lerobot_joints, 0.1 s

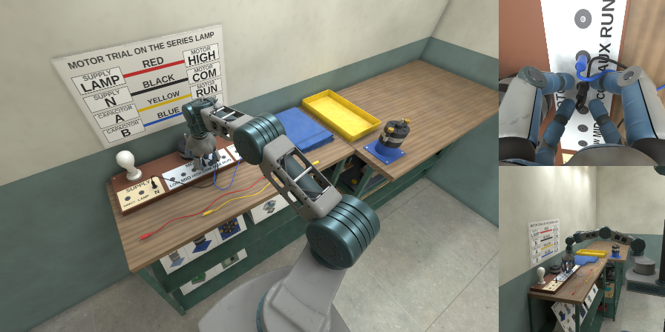R joints 62 -79 62 49 3 61 -127, 679 7 54, 13 1 -99, -77 63 -10, 34, tips 0 -26 157, 26 0 157, 0 27 157, -26 0 158. Torso joints 582. Base. Camera 11 129 753, 60 -29 -74, -44 -90 0
{"j1.pos": 62.3, "j2.pos": -79.3, "j3.pos": 62.3, "j4.pos": 49.1, "j5.pos": 3.1, "j6.pos": 60.9, "j7.pos": -126.9, "grip.pos": 21, "thumb_x.pos": 0.0, "thumb_y.pos": -26.4, "thumb_z.pos": 157.5, "index_x.pos": 26.5, "index_y.pos": 0.0, "index_z.pos": 157.2, "middle_x.pos": 0.0, "middle_y.pos": 26.6, "middle_z.pos": 157.3, "ring_x.pos": -26.4, "ring_y.pos": 0.0, "ring_z.pos": 157.7, "t1.pos": 582.2, "forward.pos": 0.0, "left.pos": 0.0, "turn_left.pos": 0.0}

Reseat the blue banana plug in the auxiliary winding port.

{"j1.pos": 62.4, "j2.pos": -79.3, "j3.pos": 62.3, "j4.pos": 49.1, "j5.pos": 3.0, "j6.pos": 60.9, "j7.pos": -126.8, "grip.pos": 17, "thumb_x.pos": 0.0, "thumb_y.pos": -21.4, "thumb_z.pos": 157.5, "index_x.pos": 22.5, "index_y.pos": 0.0, "index_z.pos": 157.2, "middle_x.pos": 0.0, "middle_y.pos": 21.6, "middle_z.pos": 157.3, "ring_x.pos": -20.4, "ring_y.pos": 0.0, "ring_z.pos": 157.7, "t1.pos": 582.2, "forward.pos": 0.0, "left.pos": 0.0, "turn_left.pos": 0.0}
